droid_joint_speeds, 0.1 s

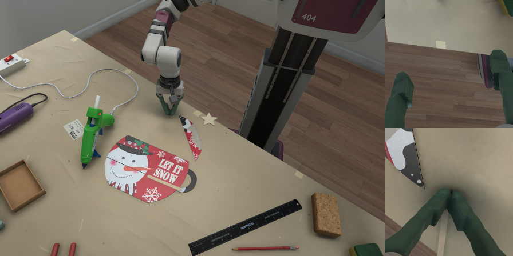R joints -22 57 100 -122 67 -9, 257 -400 13, 13 4 -99, 18 -98 -1, 0. L joints 47 42 49 -146 103 167, 532 384 156, 0 0 -100, 0 -100 0, 100. Torso joints 808. Camera 850 -211 710, -61 -10 -79, -25 97 6

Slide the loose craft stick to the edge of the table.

[0.09, 0.02, -0.08, -0.07, 0.21, 0.41, 1.00, -0.01, 0.01, 0.00, 0.01, 0.00, 0.00, 0.00, 0.000]
